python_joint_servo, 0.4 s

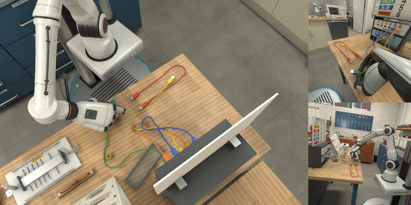R joints 53 12 109 -107 -99 126, 408 -197 20, -22 45 -87, 90 44 0, 0, tips 26 50 154, 26 81 156, 9 61 94, -14 58 84, -30 58 75. Torso joints 371. Base. Camera 838 -335 955, -31 26 -91, 71 70 -4
arm.servo_j([0.926, 0.216, 1.908, -1.872, -1.731, 2.205])
arm.gripper.move(0.000)
arm.move_thumb(0.026, 0.050, 0.154)
arm.move_index(0.026, 0.081, 0.156)
arm.move_middle(0.009, 0.061, 0.094)
arm.move_ring(-0.014, 0.058, 0.084)
arm.move_little(-0.030, 0.058, 0.075)
torso.move(0.371)
base.move(0.000, 0.000, 0.000)

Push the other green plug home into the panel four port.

arm.servo_j([0.963, 0.256, 1.601, -1.735, -2.041, 2.521])
arm.move_thumb(0.026, 0.063, 0.148)
arm.move_index(0.029, 0.069, 0.149)
arm.move_middle(0.009, 0.063, 0.089)
arm.move_ring(-0.014, 0.060, 0.079)
arm.move_little(-0.031, 0.059, 0.072)
